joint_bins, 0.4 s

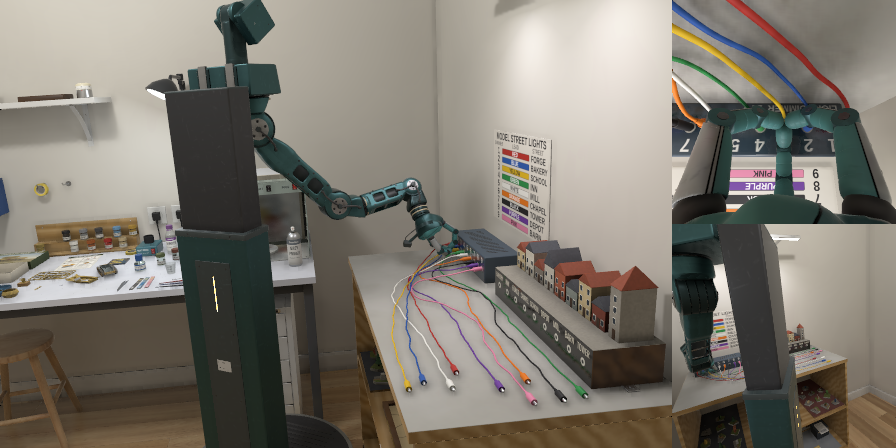R joints 44 36 64 -37 -94 -38, 444 -475 37, 32 -54 -78, 94 11 31, 1, tips 0 -10 138, 9 5 138, -5 3 134. Torso joints 666. Base. Camera -1257 -939 572, 86 45 -24, 45 -89 -7

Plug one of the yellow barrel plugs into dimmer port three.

130 144 98 129 140 134 0 128 130 126 125 126 125 130 126 125 128 128 128 128
